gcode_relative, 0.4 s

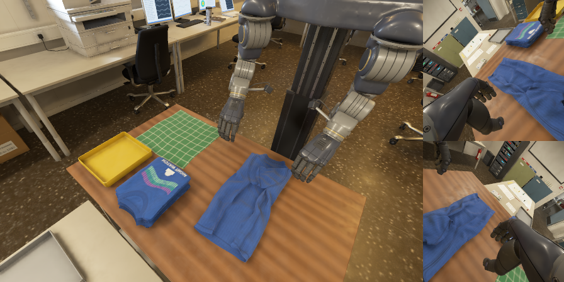R 301 -123 986, 1 0 -100, 96 29 1, 48, tips 15 15 124, 22 78 125, 4 79 126, -13 79 122, -27 82 109. L 303 154 988, 0 0 -100, -96 27 0, 49, tips 15 -15 124, 21 -79 125, 4 -79 125, -13 -79 122, -28 -82 109. Base. Camera 834 195 1514, -57 -46 -68, -63 77 1

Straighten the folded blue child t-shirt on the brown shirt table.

T1 G91 G1 X1.5 Y-1.2 Z1.0 A0.0 B0.1 C-1.3 S48.3
T2 G91 G1 X-2.2 Y2.1 Z0.8 A0.0 B-0.1 C1.4 S49.0
